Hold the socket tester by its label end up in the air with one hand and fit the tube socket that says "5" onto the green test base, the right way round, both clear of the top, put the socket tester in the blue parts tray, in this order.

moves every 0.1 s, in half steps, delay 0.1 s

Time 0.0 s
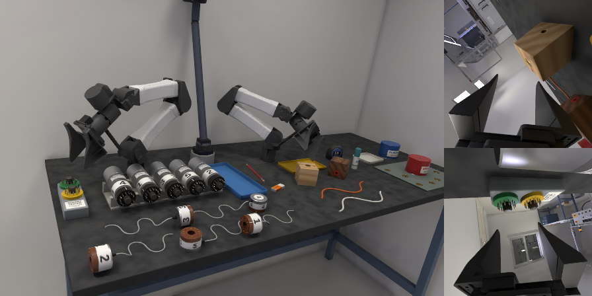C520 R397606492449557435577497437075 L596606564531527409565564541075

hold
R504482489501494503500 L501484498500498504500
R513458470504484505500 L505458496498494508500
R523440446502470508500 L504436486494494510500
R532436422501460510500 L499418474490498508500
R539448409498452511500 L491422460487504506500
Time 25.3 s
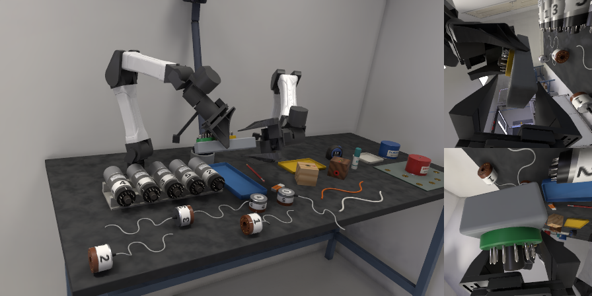C520 R512584498579560487484541590064 L522580503413498450520590461075

hold
hold
L498498483499498502500
L496500479495498504500
L494502475492498505500
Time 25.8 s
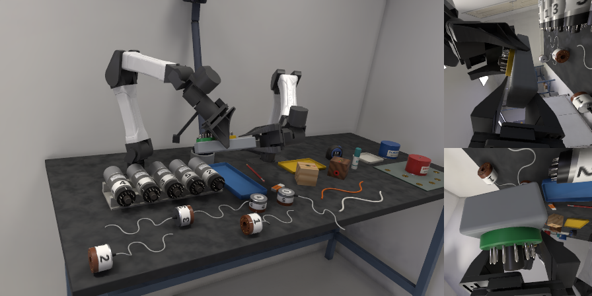C520 R512584498579560487484541590064 L522579502413498451520590461039

L482504475491500504500
L474500478
L472498481
hold
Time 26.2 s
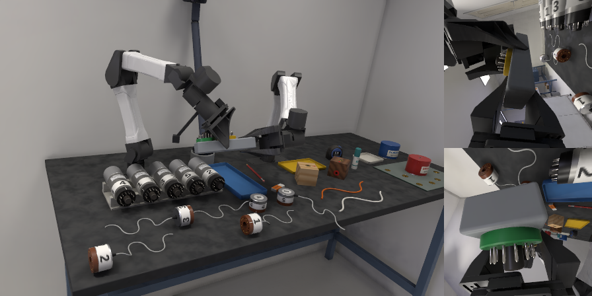C520 R512584498578560486484541590064 L521580501413496451519589459039

hold
L487496487496500502461
hold
hold
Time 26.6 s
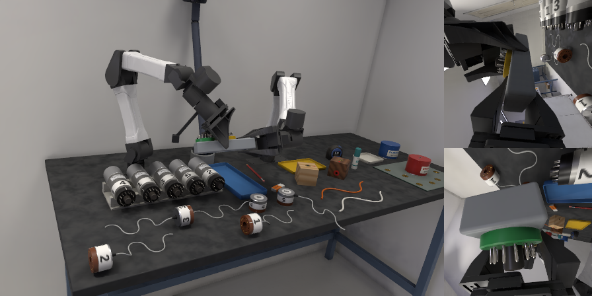C520 R512584497578561485485542590064 L519580500413496451519589458034

hold
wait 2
R537424485483496474511
hold
hold
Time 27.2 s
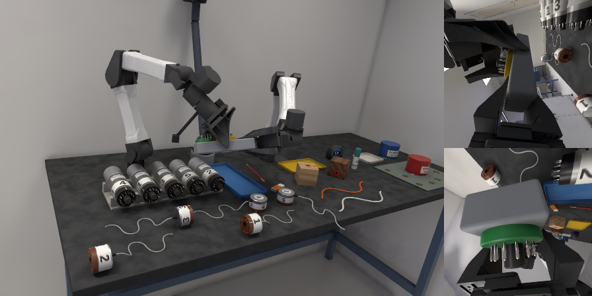C520 R512583496579560484485543589075 L519581500413496451519589459034

hold
R510438499490498485500 L494478499492502502500
R472440520499500497500 L501460510485504503500
R439432536505506508500 L512444519482504503500
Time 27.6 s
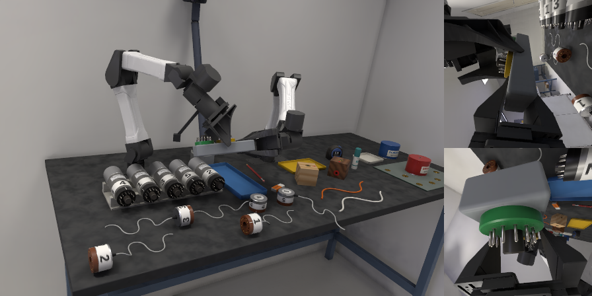C520 R513582496579559484486544589075 L519581500414496450519590460034

R412416548508512510500 L524436526479502504500
R408404550510520511500 L544434528479498504500
R426406542512526507500 L568436531480490507500
R465424535517532507500 L596434531482482508500
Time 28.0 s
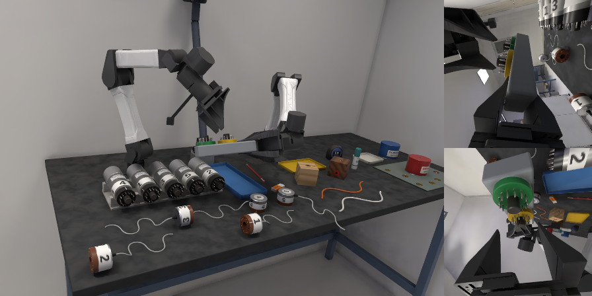C520 R505569501579559482489542590075 L522582500414496449519590461034

R505452526522536510500 L614434530483476509500
R540478519524540514500 L628436531483472509500
R565502508528544516500 L631442533486470508500
R575514503529548515500 L631446533487470506500
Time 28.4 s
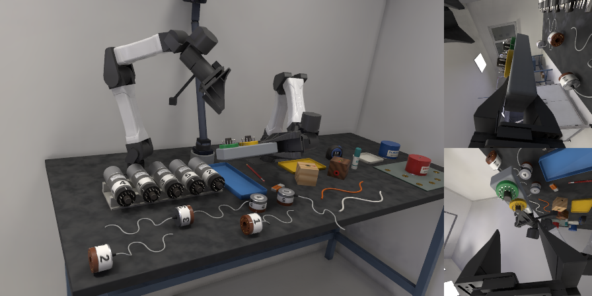C520 R508558506577560479498535594075 L540582502423495437522592467034

R584512499527550509500 L628448536489470507500
R596512499525552501500 L625448532490470506500
R609522500524552495500 L624452529491470507500
R616546501525552494500 L628458527494470506500
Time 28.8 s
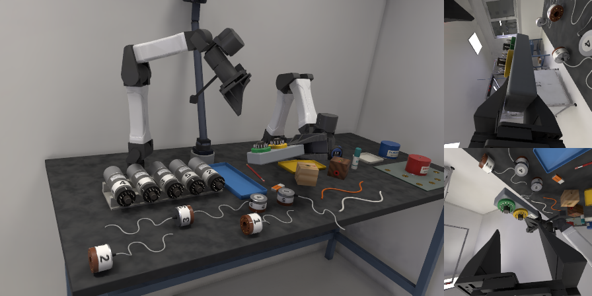C520 R523559507570566474514524596075 L562583504436495423523594475034

R620572501525552496500 L634464521498468508500
R623590500525552496500 L639468520499466509500
R620600501525550496500 L642470514499466509500
R615606503525550496500 L638470510499468509500
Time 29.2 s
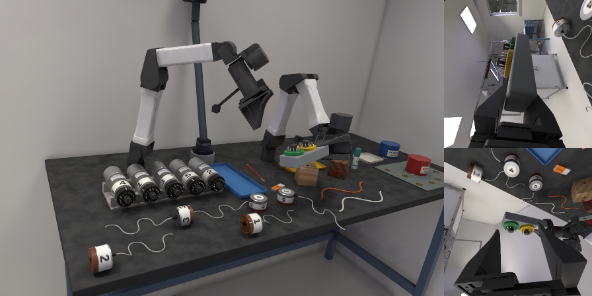C520 R538571509562572469532513594075 L583583506452496412523596483034

R611610505524550495500 L630468504499470506500
R611612505523548497500 L605466499498476503500
R613614506521546496500 L568466496495484501500
R614618504519540495500 L535468495494492499500
